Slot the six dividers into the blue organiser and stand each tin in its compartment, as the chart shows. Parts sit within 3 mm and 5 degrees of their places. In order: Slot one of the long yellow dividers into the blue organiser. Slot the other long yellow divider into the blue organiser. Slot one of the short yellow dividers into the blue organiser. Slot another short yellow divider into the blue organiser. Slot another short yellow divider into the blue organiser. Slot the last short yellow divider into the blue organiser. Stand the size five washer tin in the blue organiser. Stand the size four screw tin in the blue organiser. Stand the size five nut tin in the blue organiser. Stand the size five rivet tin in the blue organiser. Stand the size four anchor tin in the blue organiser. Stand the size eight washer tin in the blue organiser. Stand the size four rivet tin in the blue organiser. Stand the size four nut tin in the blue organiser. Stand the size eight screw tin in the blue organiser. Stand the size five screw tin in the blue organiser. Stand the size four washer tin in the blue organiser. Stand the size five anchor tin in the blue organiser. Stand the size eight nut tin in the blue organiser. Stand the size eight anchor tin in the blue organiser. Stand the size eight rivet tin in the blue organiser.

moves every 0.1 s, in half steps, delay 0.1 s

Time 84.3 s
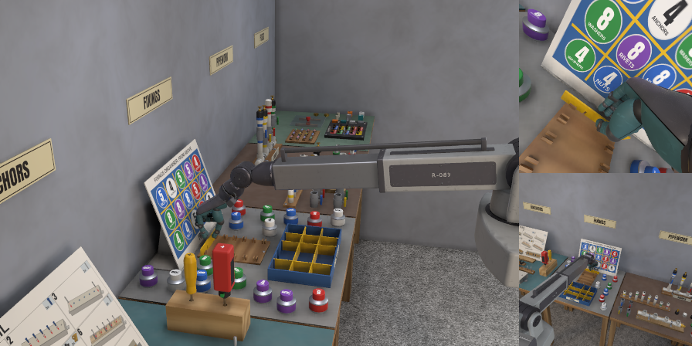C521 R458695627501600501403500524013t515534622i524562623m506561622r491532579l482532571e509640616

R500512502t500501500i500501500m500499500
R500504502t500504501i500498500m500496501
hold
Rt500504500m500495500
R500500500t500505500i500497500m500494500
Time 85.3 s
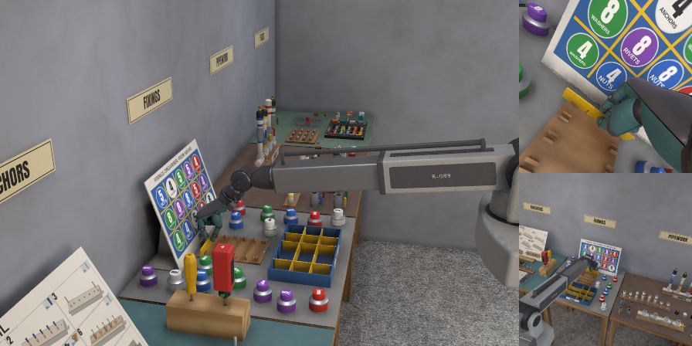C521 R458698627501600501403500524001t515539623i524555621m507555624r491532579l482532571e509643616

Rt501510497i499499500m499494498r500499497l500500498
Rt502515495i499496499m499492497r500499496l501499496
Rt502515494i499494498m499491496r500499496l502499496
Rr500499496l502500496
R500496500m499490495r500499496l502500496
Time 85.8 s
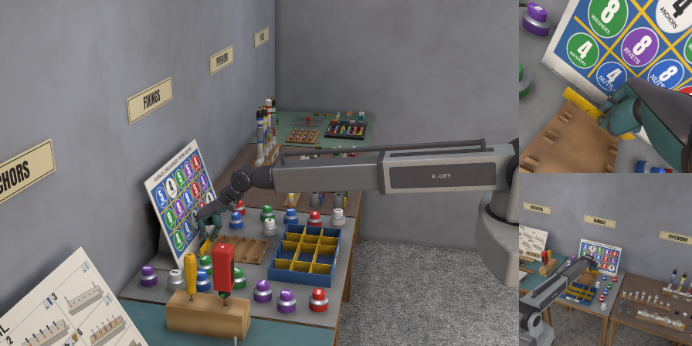C521 R458698627501600501403500524000t515541622i524555621m507554623r492531575l483531566e509643616

R500484500r500499496l501499496
R500468502r500499496l501499496
R502452502t501513495r500499496l500499496
R506442499500498500500m499491496r500499496
R528450490500492500500r500499496l500500498
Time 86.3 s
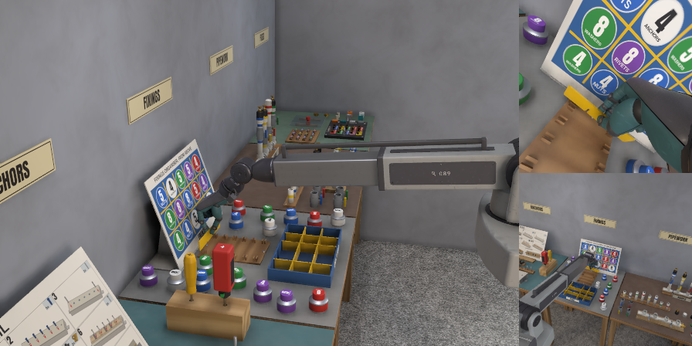C521 R459690627501600501403500524000t515541622i524555621m507554623r492529570l484530560e510637616

R553464480498482500500r500499496l500501498
R576480473498462500500
R588490471500444498500
R594496469500434498500r500501497
R593500468500430500500
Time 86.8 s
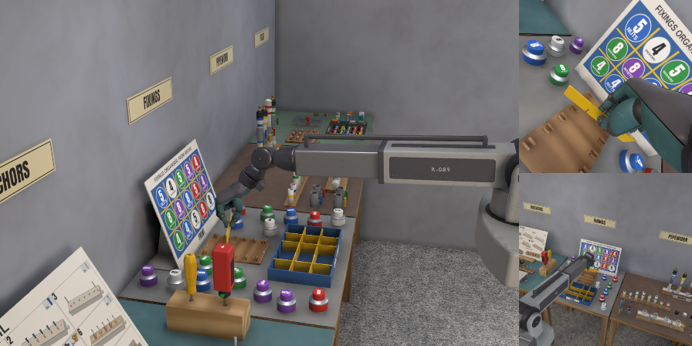C521 R476683621501600501400501492000t515541622i524555621m507553623r492528566l483531557e525630617

R591502468498430500500
R591502468498430498500
R591500468498430498500
R591500468498430498500
R591502468499430496500
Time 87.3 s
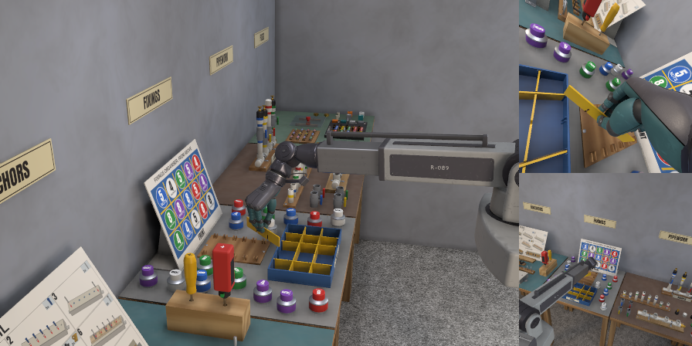C521 R502682612499600501425500433000t515541622i524555621m507553623r492529565l483531557e541629622

R591502468499430496500
R588504471500438498500
R580506472498452498500
R569510477499468496500
R553516482499482496500
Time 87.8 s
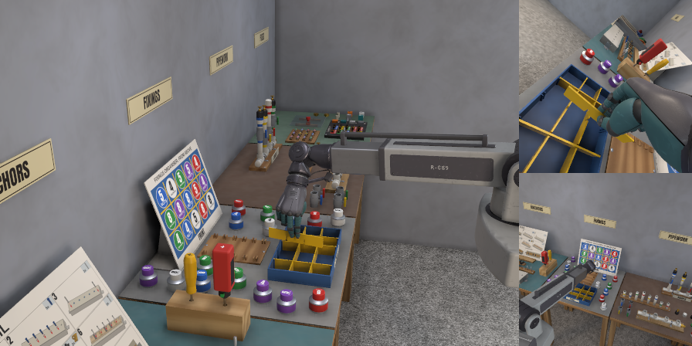C521 R525683604499600501470500405000t515541622i524555621m507553623r492529565l483531557e551630621

R530520489
R510520498
R500514502
hold
hold
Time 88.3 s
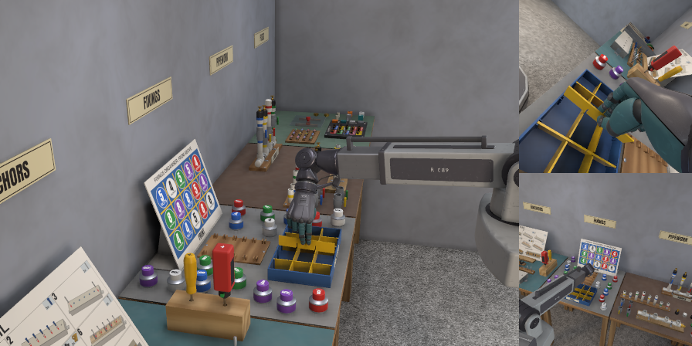C521 R531687602501600500475500403000t515541622i524555621m507553623r492529565l483531557e556633619

hold
R498500498500492500500
R497500497498486502500
R498504498498490502500
R500506500
R500506502
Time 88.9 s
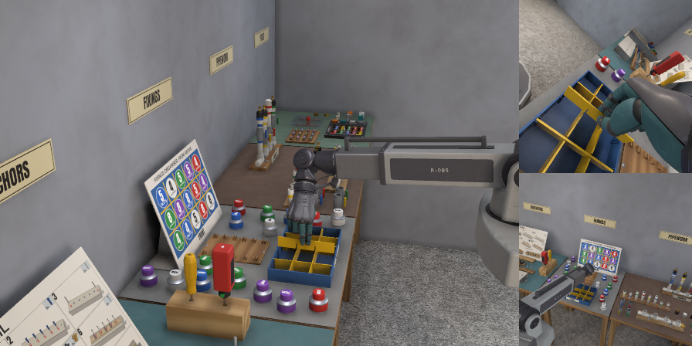C521 R531688602500600500481500402000t515541622i524555621m507553623r492529565l483531557e554634619

R498506502
hold
hold
hold
R500500500500498500500
R498502500500498498500
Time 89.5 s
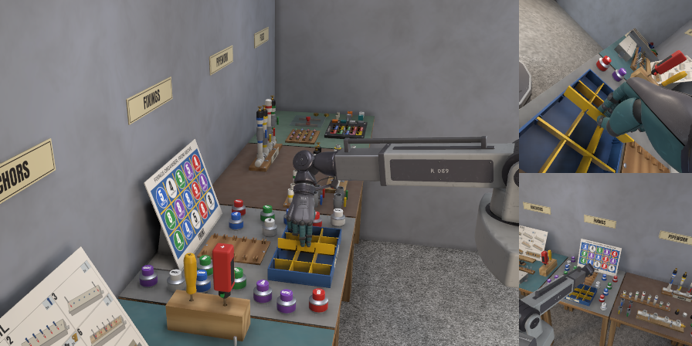C521 R531689602500600500481500402000t515541622i524555621m507553623r492529565l483531557e554635619

R498508500
R498512500
R500512500t500513495m499491495r500500498
R500510502
hold
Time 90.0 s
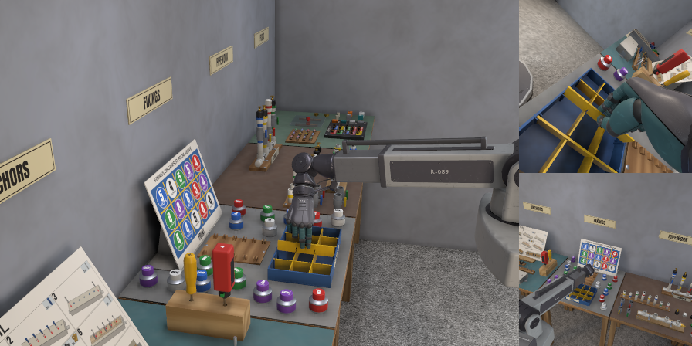C521 R531691601500600500482500402000t515540622i524555621m507553623r492529564l483531557e554636619

hold
R498502500
hold
hold
R498498502
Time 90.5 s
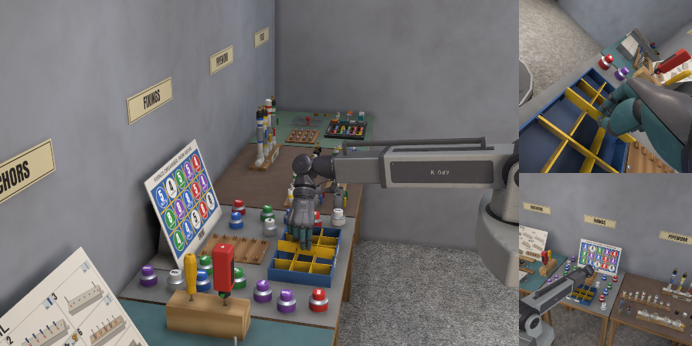C521 R531691602500600500482500402000t515540622i524555621m507553623r492528564l483531557e554637619

R500496502
R500500500
R500504500
R498504500
hold
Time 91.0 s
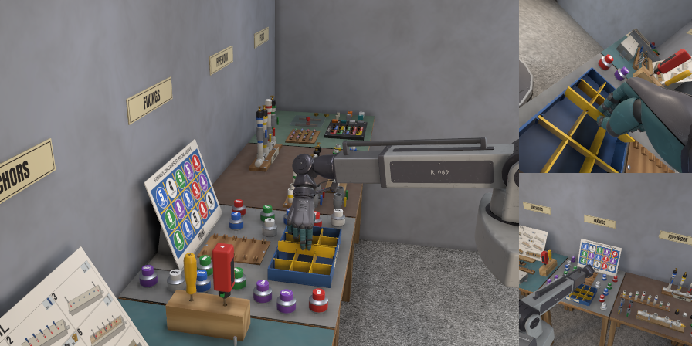C521 R531691601500600500482500402000t515540622i524554621m507553623r492528564l483531557e554637619

hold
hold
R500510502
R500520502
R498524502
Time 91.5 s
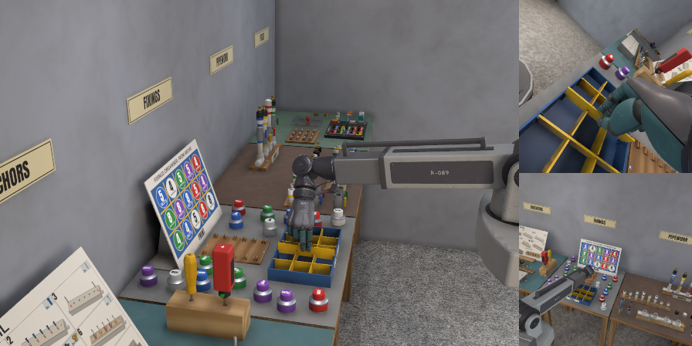C521 R531693602500600500482500402000t515540622i524554621m507553623r492528564l483531557e554638619

R498522500
R500518500
R500512502t500510496i499496499m499493497
Rt500503499i500499500m500498499r500500499
Rt500499500i500501500m500501500r500500501
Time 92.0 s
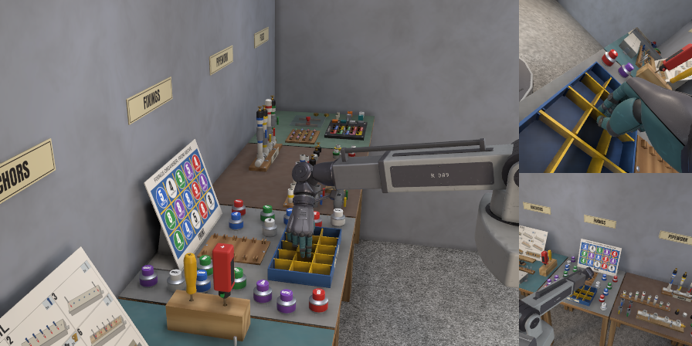C521 R531698601500600499482500402000t515540622i524555621m507553623r492528564l483531557e554642619

Rr499500500
Rt500499500r500500499
Rt500499500i500501500m500501500r500500499
Rt500497500i500503501m500503500
Rt500494500i500507501m500508499r500500503l500500503
Rm500506500l500500505
Rm500503500r499502508l499501510
Rt500499499i500501500r499502507l500500506
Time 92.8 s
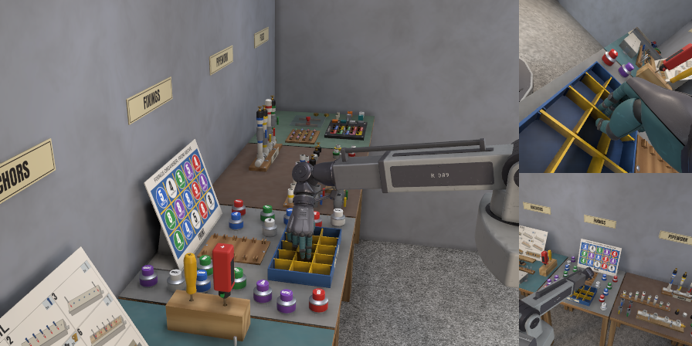C521 R531698602500600500482500402013t515534623i524562623m507562623r492528567l483531559e554642619

Ri500499500r499501505
Rr500501503l500501502
Rr500501503l500502504
Rr500501503l500501502
Rl500500504
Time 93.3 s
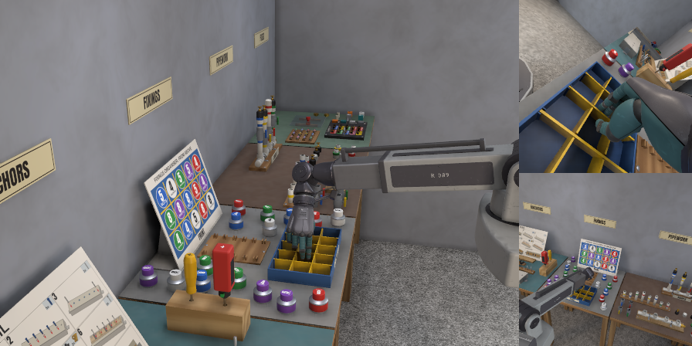C521 R531698602500600500482500402014t515533622i524562623m507562623r492531577l482532568e554642619

Rl500500503
R498498500l500500502
R498488500
R500474500t500498500i500502500m500502499
R500458500t500495500i500505500m500506499
R498448500t500492500i500509500m500509500
R482454494500506500500t500491500i500510500m500509500
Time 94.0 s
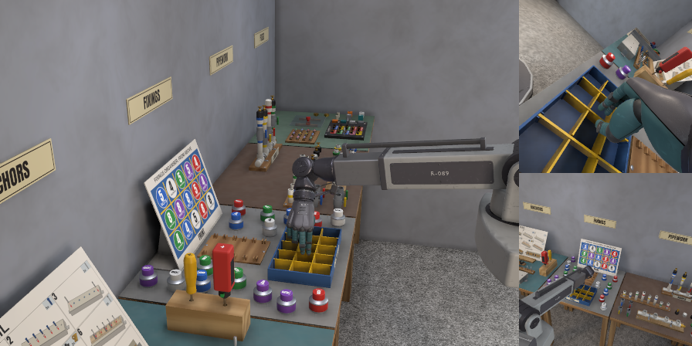C521 R531692601500600500482500402018t515531622i524564623m507564622r491531578l482532570e554637619

R466468483500514500500i500506499
R449482472500532500500i500503500
R439490466500552500500
R437496466500564500500
R437498466500568502500
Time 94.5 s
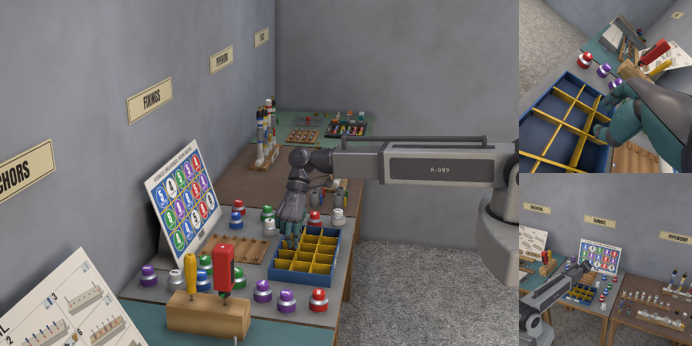C521 R521684596501600500460500408036t515522622i524574623m507573622r491531578l482532570e551631613

R437500466500568502500
R439500466500570502500
R439502466500570502500
R439500466500570502500
R437500465500570502500
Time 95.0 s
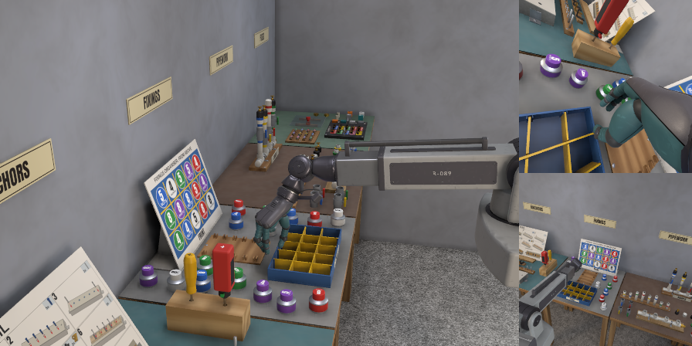C521 R505684586501600500413501450036t515522622i524574623m507573622r491531578l482532570e550630597

R437500465500568502500
R437502466500566502500
R438506468502562502500
R442510470502548502500
R449514472500532502500
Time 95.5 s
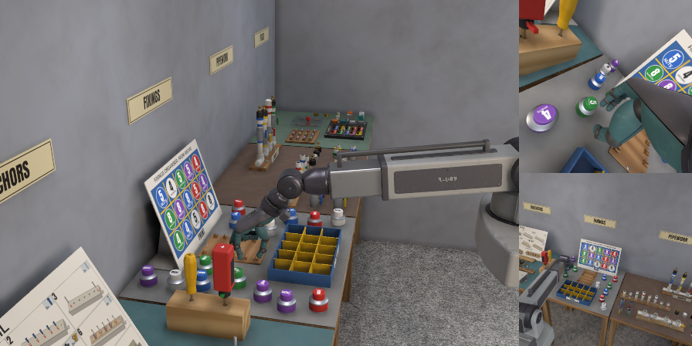C521 R488684577501600500401501510036t515522622i524574623m507573622r491531578l482532570e540631576

R468520482500516502500
R486520493
R496512499
R498504502500500500500
hold
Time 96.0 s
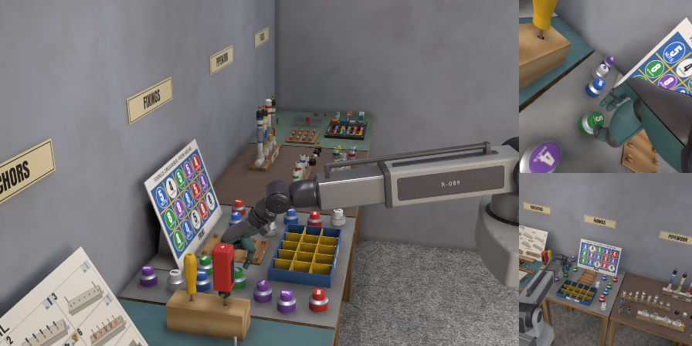C521 R481688572500600501403500525036t515522622i524574623m507573622r491531578l482532570e533634568

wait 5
R499500504
hold
hold
R500500500
R500504500
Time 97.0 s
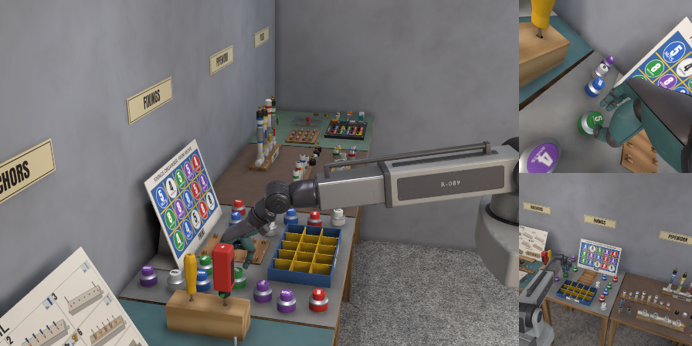C521 R481689572500600501403500525036t515522622i524574623m507573622r491531578l482532570e533634569

R500514500
R498522502t500503501i500495500m500498501
R498526502t500505501i500493500m500496501
R500522502t500505500i500493500m500495500
R500514502t500500499m500494500
